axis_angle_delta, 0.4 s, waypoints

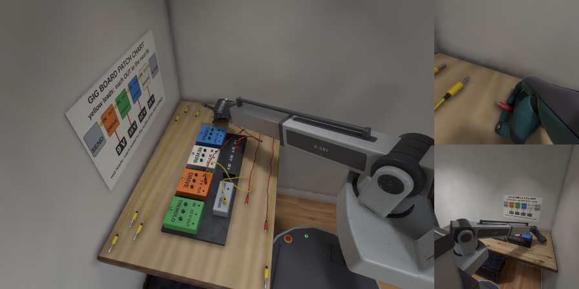R 727 -450 4, 34 -3 -94, -8 -100 0, 4, tips 18 31 102, 18 64 103, 6 35 85, -8 31 77, -18 32 69. Base. Camera 358 534 902, 24 -65 -72, -94 -33 -1

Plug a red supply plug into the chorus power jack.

position: 0.1 0.1 -0.4; rotation: 0.92 -0.16 -0.36 0.2; gripper: 0.0; thumb: 0.0 0.6 0.0; index: 0.1 -0.5 -0.1; middle: 0.1 -0.3 -0.7; ring: 0.0 -0.2 -0.6; little: 0.2 -0.1 -0.7
base: 0.0 0.0 0.0
